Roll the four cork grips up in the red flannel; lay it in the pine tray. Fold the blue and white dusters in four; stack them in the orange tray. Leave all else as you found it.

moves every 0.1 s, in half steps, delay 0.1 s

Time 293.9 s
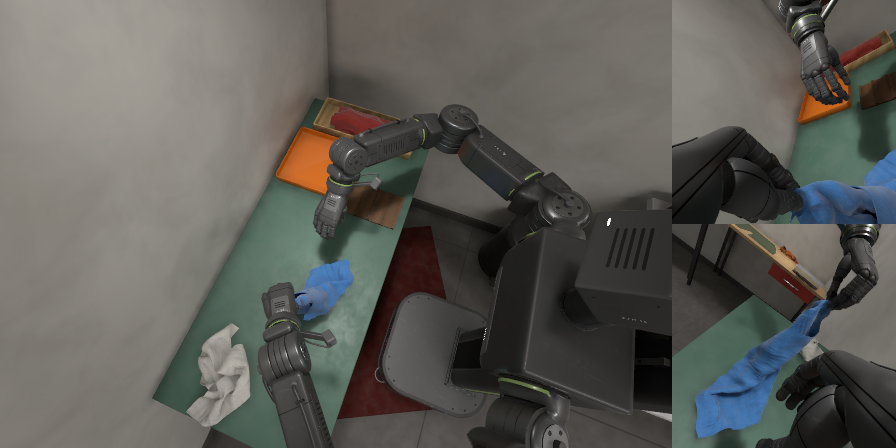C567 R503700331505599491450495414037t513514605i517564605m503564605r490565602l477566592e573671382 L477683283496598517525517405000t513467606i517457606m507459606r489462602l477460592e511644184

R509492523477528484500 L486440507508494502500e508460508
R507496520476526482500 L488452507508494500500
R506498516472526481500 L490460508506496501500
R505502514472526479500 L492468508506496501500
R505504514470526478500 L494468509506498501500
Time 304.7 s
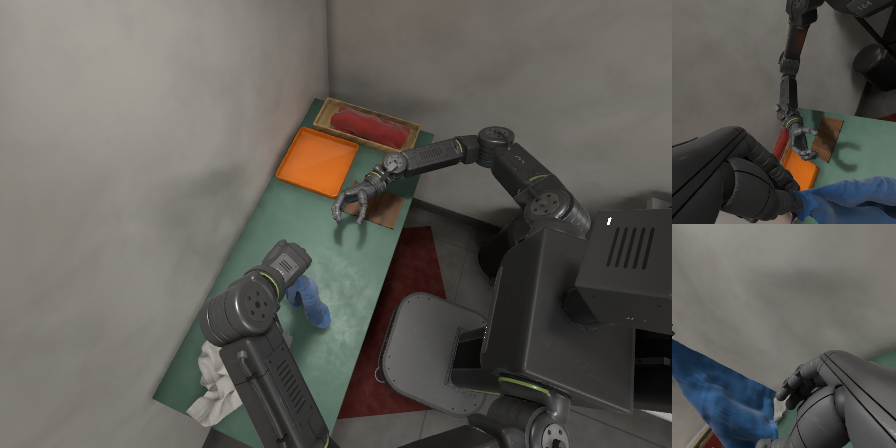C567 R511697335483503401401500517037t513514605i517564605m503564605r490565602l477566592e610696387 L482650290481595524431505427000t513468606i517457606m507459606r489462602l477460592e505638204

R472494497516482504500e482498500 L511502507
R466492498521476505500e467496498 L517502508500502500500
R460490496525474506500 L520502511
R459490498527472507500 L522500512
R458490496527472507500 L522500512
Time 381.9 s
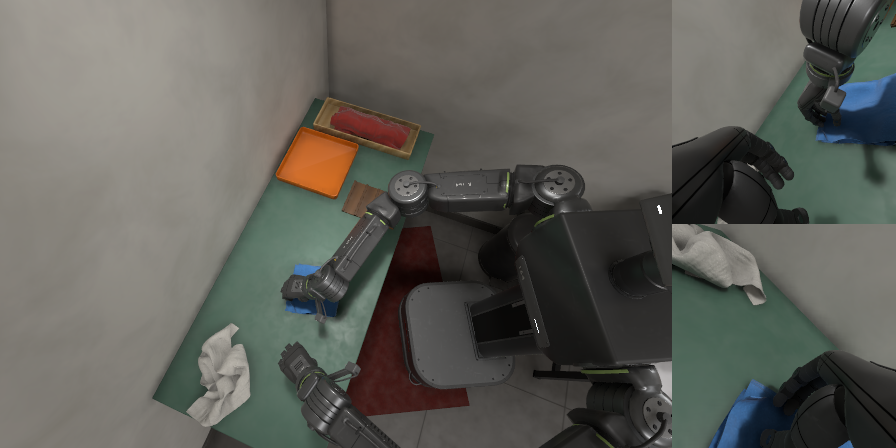C567 R474741293499600495402500520022t513522604i518556605m503557606r490557602l477559592e542687345 L484711253500600500569500427027t513480604i518441605m504441605r489441602l476440592e552660193

R470504480
R470504480
R470502480
R467502482
R466502486502502500500
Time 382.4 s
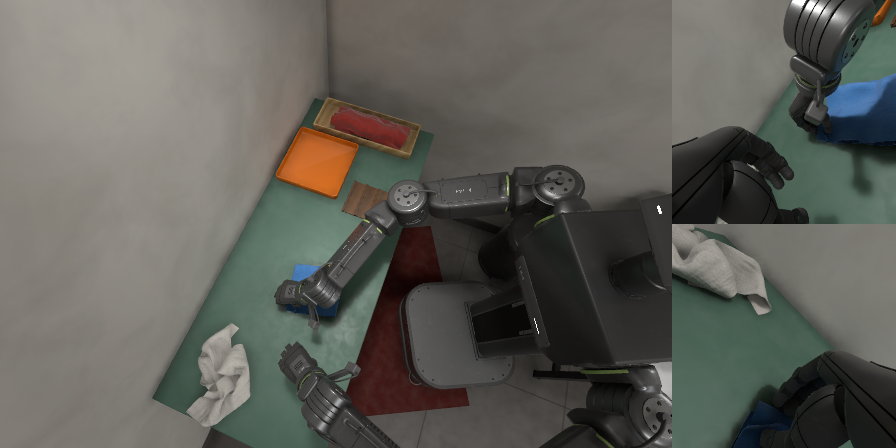C567 R469741289499600495402500519022t513522604i518556605m503557606r490557602l477559592e541687339 L484711253500600500569500427027t513480604i518441605m504441605r489441602l476440592e552660193

R470498488502500500500
R475490492502498499500
R485480494502494499500
R495472497502490499500
R507470504502486499500
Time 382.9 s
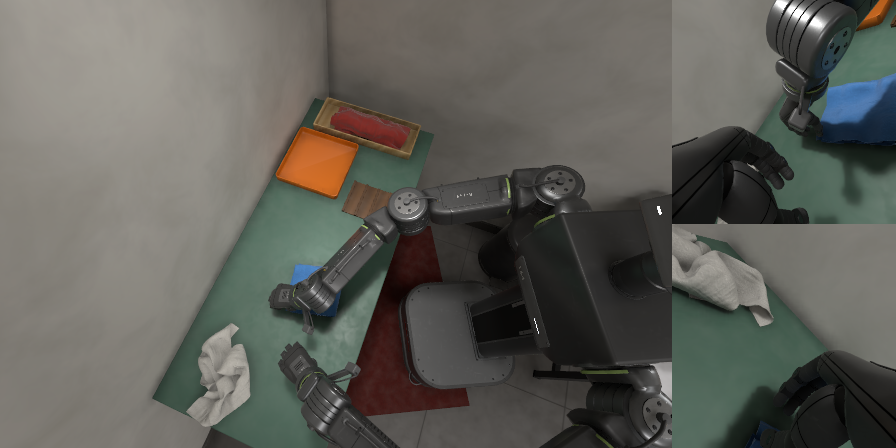C567 R466739287499600496402500518022t513522604i518556605m503557606r490557602l477559592e541685334 L484711253500600500569500427027t513480604i518441605m504441605r489441602l476440592e552660193

R518474511502482499500
R533482518502480499500
R543488525502478499500e512478610
R552494529502476499500
R556496530502476499500
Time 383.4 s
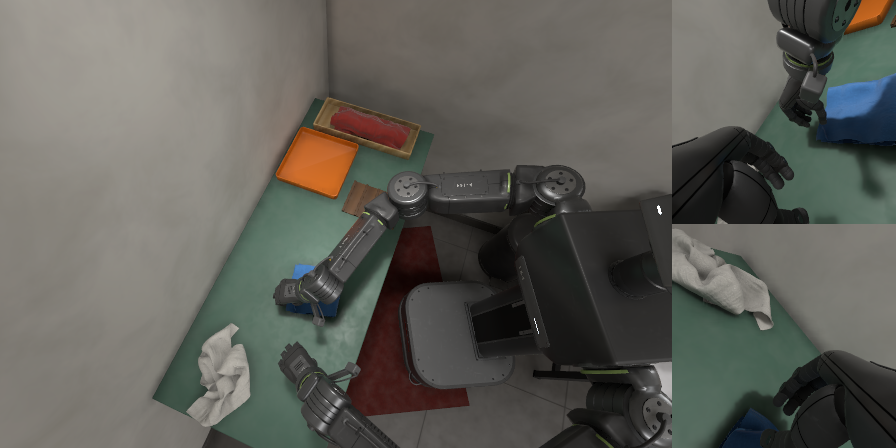C567 R472733290499600498400499506022t513522604i518556605m503557606r490557602l477559592e541683345 L484711253501600501569500427027t513480604i518441605m504441605r489441602l476440592e552660193

R556496530502476499500
R555496528503476497500
R546498524503478497500
R535500519503482497500
R518502511
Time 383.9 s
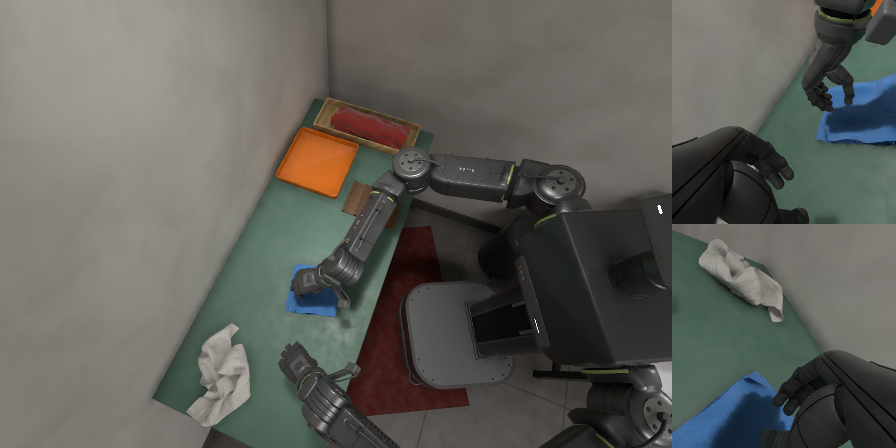C567 R484731296499600500401499489022t513522604i518556605m503557606r490557602l477559592e544682361 L484711253500600501569500427027t513480604i518441605m504441605r489441602l476440592e552660193

hold
R498504500
hold
hold
R496510499500494500500
R498518500500486500500
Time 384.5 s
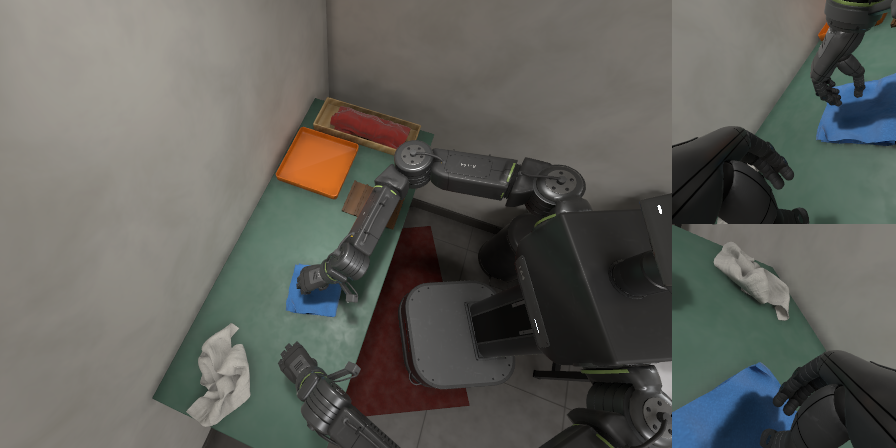C567 R487731298500600501401500485022t513522604i518556605m503557606r490557602l477559592e546682364 L484711253501600500569500427027t513480604i518441605m504441605r489441602l476440592e552660193

R501530502498474500500
R501538502498466500500
R501540502498464500500
R502540500500468500500
R500536500500476500500
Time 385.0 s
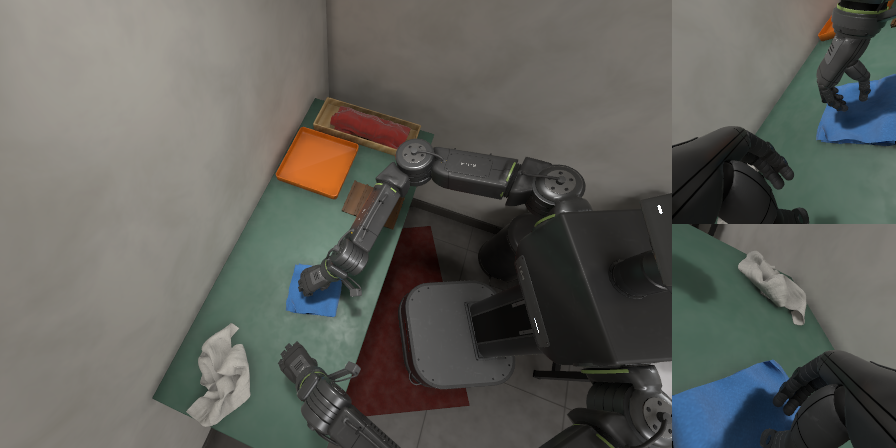C567 R488735298500600500405500468022t513522604i518556605m503557606r490557602l477559592e547683367 L484711253500600500569500427027t513480604i518441605m504441605r489441602l476440592e552660193

R498534500500482500500e512496526
R496528499500488500500e510490525
R494522499500490498500e510488525
R494514499
hold
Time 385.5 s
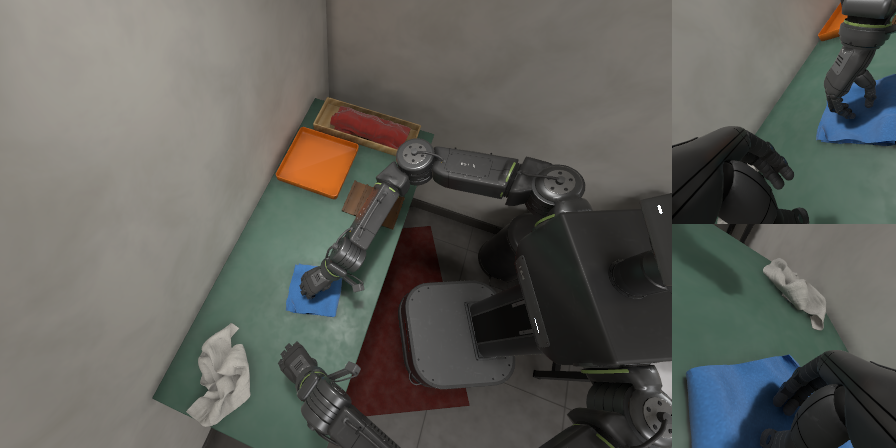C567 R489741298499600500410500456022t513522604i518556605m503557606r490557602l477559592e548684367 L484711253500600500569500427027t513480604i518441605m504441605r489441602l476440592e552660193

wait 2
R494506499
R494508499
hold
R494510501
R494510501
